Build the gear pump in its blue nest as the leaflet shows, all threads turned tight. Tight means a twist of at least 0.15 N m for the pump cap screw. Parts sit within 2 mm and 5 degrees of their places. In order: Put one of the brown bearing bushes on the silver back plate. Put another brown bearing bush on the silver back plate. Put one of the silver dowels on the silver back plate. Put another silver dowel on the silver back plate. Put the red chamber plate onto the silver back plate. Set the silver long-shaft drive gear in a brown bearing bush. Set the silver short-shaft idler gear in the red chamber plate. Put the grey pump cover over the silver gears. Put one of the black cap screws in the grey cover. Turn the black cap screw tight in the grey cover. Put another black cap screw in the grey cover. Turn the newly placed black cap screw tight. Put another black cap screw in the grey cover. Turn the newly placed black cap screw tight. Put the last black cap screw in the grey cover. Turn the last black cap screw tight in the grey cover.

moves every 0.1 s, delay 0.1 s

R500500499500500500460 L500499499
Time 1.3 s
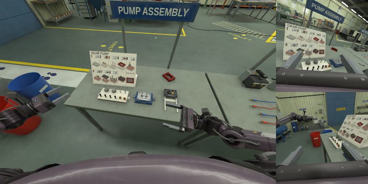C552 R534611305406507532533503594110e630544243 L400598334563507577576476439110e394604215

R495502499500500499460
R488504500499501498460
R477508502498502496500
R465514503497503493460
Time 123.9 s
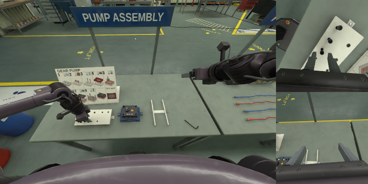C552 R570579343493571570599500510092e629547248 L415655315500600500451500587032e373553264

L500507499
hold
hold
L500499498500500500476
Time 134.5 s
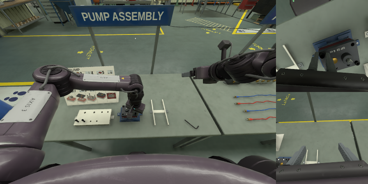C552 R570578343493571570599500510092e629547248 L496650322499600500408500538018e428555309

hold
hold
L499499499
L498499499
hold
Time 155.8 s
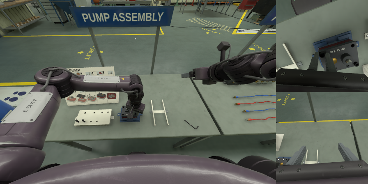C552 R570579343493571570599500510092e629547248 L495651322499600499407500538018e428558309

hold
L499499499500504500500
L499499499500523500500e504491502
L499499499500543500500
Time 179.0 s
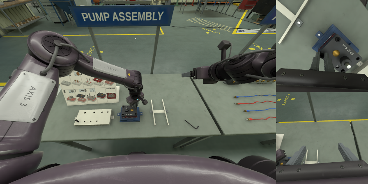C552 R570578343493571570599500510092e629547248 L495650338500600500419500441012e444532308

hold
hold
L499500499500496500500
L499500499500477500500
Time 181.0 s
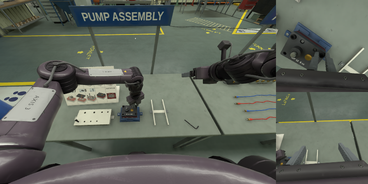C552 R570579343493571570599500510092e629547248 L495651338499600500572500569018e433553310

L499499498500445500500e502502500
L499499499500445499500e501504501
L499500499500445500500e502503500
L499499499500445500500e504499501
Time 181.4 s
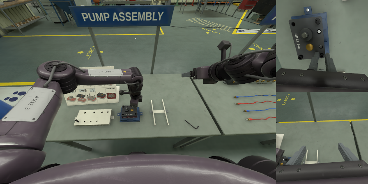C552 R570578343493571570599500510092e629547248 L495650338500600500497500600018e433553310

L500498499500446500500e503499500
L499499498500446500500e503500501
L499500498500445500500e502501500
L499499499501445500500e500501499
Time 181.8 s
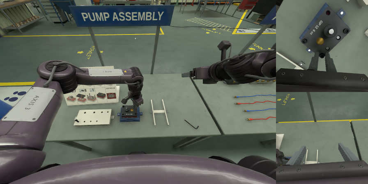C552 R570578343493571570599500510092e629547248 L495650338499600500424500565018e433553310

L499499499501449500500
L499499499500468499500
hold
L498500498500499500500
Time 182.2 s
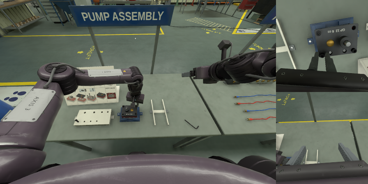C552 R570578343493571570599500510092e629547248 L495650338500600500402500521018e432555310

L499500498
L499499498500500500482
L499499499
hold
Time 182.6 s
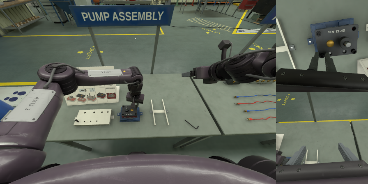C552 R570578343493571570599500510092e629547248 L495650338500600500402500521018e432555310

hold
hold
hold
L499499499500504500500
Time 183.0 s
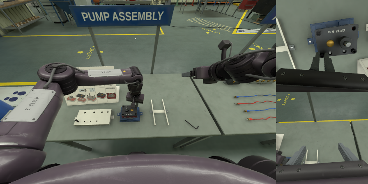C552 R570578343493571570599500510092e629547248 L495650338500600500402500521012e432555310

L499499499500523500500e505492501
L499499498500544500500
L499499498500553500500
L499499498500554500500e507485501
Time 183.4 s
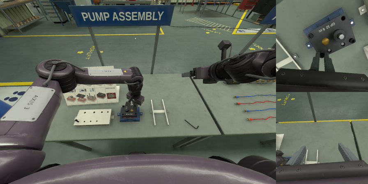C552 R570578343493571570599500510092e629547248 L495650338500600500421500562012e433552310

L499499499500555500500
L499499499500555500500
L499499499500555500500e511484500
L499499499500555500500
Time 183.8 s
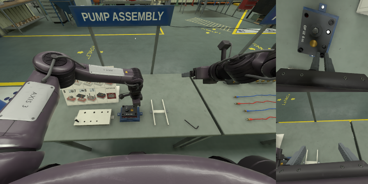C552 R570579343493571570599500510092e629547248 L495651338500600500503500600012e437544310

L499499499500555500500
L499499499500554500500e514484498
L499499499501554500500e510487498
L499499499501555500500e505495499
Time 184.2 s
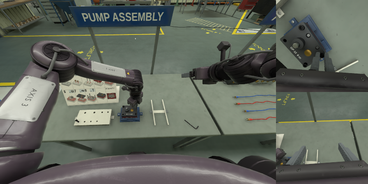C552 R570579343493571570599500510092e629547248 L495650338500600500576500565012e441537309

L499499499500555500500e503500500
L499499499500555500500e501501500
L499499499500555500500e501501500
L499499499500555500500e503499500
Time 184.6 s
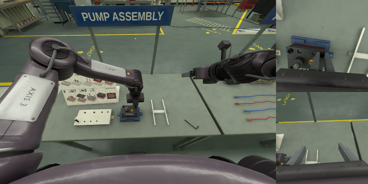C552 R570578343493571570599500510092e629547248 L495650338500600500599500487012e441536309

L499499499500555500500e503499500
L499499499500554500500e502500500
L499499499500554500500e502500500
L499499499500555500500e503500500
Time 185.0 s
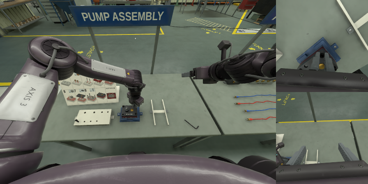C552 R570578343493571570599500510092e629547248 L495650338500600500557500418012e441536309

L500499499500555500500e502501500
L500499499500555500500e501503501
L500499498500555500500e501500500
L500499498500555500500e502500500
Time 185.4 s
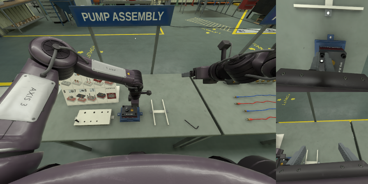C552 R570579343493571570599500510092e629547248 L495650338500600500477500403012e442536309

L500498498500555500500
L500498498500551500510
L499498498500532500506
hold
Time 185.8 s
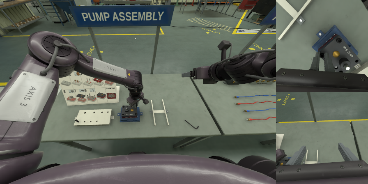C552 R570579342493571570599500510092e629547248 L495650338500600501420500440012e444532308

hold
hold
hold
L499500499500496500500
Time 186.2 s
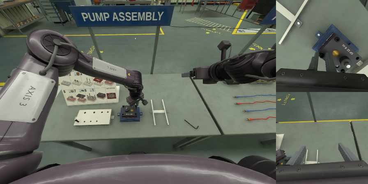C552 R569578343493571570599500510092e629547248 L495650338500600501420500441018e444532308

L499500499500477500500
L499500499500456500500
L499500499500447500500
L499499499500446499500
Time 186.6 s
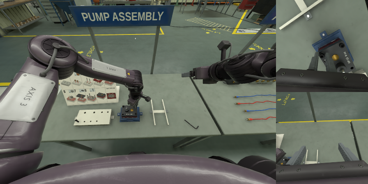C552 R569579343493571570599500510092e629547248 L495650338499600500463500407018e441537309

L499499499500445499500
L498499499500445500500
L499500498500445500500
L499500498500445500500
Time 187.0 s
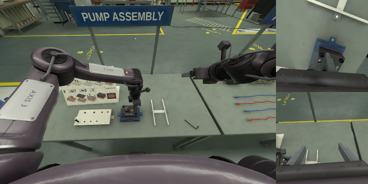C552 R570579343493571570599500510092e629547248 L495650338500600500534500406018e437543310

L499499499500446500500
L499499499500446500500
L499500499500445500500e498513500
L499500499501445500500
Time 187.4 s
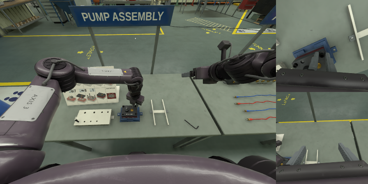C552 R570578343493571570599500510092e629547248 L495650338500600500596500472018e433551310

L499499499500445500500e502503501
L499499498500445500500e504497501
L500499499500446500500e504501501
L499500498500446500500e501504500
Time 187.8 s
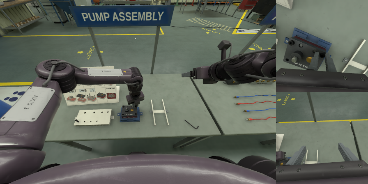C552 R570579343493571570599500510092e629547248 L495650337500600500585500552018e433553310

L498499499500445500500e502503501
L499499499500445500500e502501500
L499499499500445500500e502501500
L499499499500445500500e504499501
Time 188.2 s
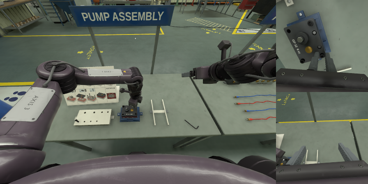C552 R570578343493571570599500510092e629547248 L495650337500600500518500598018e433553310

L499499499500445500500e504497501
L499500498500445500500e503501501
L499500498500445500500e502500500
L499499499501445500500
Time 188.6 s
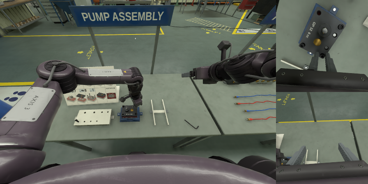C552 R570579343493571570599500510092e629547248 L495650337500600500439500579018e433552310

L499499499501445500500e501503500
L499500499500449500500e503500500
L499499499500469500500
L499499499500489499500
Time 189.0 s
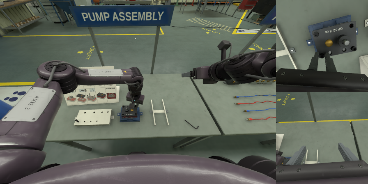C552 R570578343493571570599500510092e629547248 L495650338499600500403499523018e433553310

L499499499
hold
hold
hold
hold
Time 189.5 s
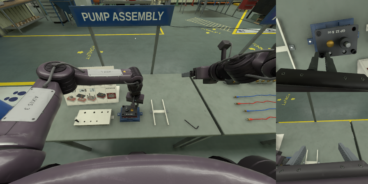C552 R570578343493571570599500510092e629547248 L495650338500600500402500521018e432553310

L498500498
hold
hold
L499499499
hold
L499499499500500500482
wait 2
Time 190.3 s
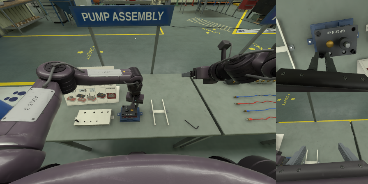C552 R570578343493571570599500510092e629547248 L495650338500600500402500521018e432554310

hold
hold
hold
L498499499500513500500
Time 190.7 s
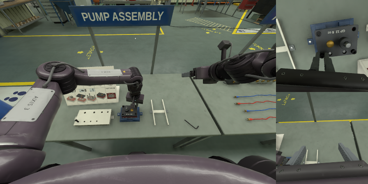C552 R569578343493571570599500510092e629547248 L495650337500600500402500521012e432554310

L498499499500535500500
L499499499500550501500
L499499499500554501500e509484502
L499499499500554500500
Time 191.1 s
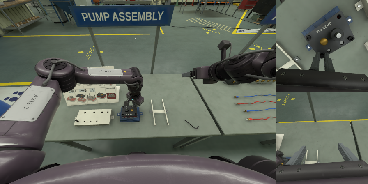C552 R569578343493571570599500510092e629547248 L495650338500600500435500576012e434549310

L499499499500555500500e509482500
L499499499500555500500
L499499498500555500500
L500499498500555500500
